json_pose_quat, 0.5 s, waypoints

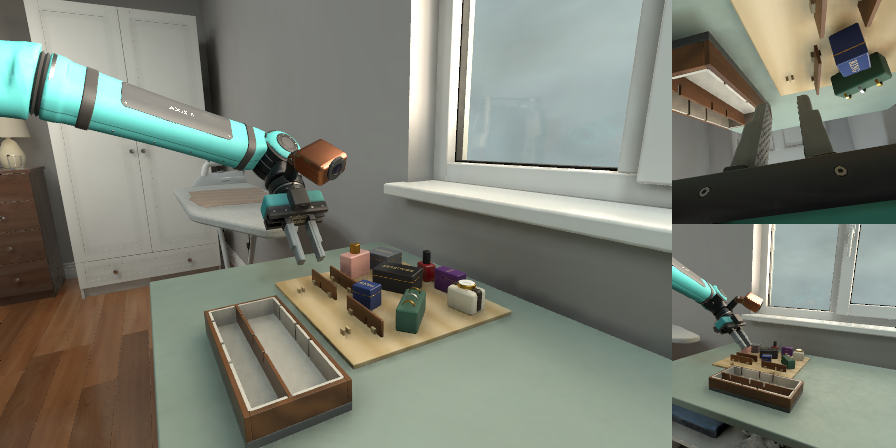R 792 146 103, 15 -67 -72, 98 21 0, 26. Camera 685 -451 297, 24 94 -23, 97 -26 -3
{"arm": {"position": [0.792, 0.146, 0.103], "rotation": [0.289, 0.581, 0.724, -0.233], "gripper": 0.026}}

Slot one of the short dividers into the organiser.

{"arm": {"position": [0.829, 0.201, 0.063], "rotation": [0.285, 0.580, 0.728, -0.227]}}
